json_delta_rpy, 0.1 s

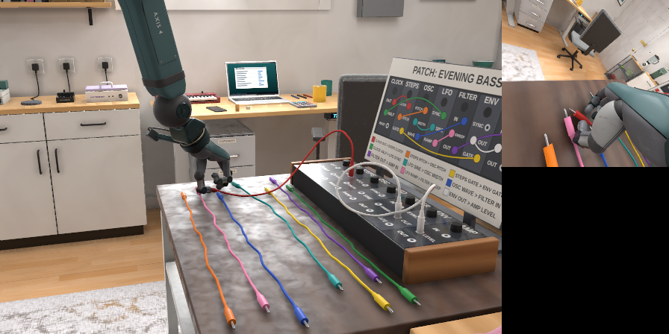R 598 59 818, 0 -4 -100, 99 14 0, 8, tips 17 30 106, 18 63 108, 6 43 75. Camera -10 -821 1188, 61 75 -28, 78 -63 -1

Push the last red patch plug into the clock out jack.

{"arm": {"grip": 0.09}}
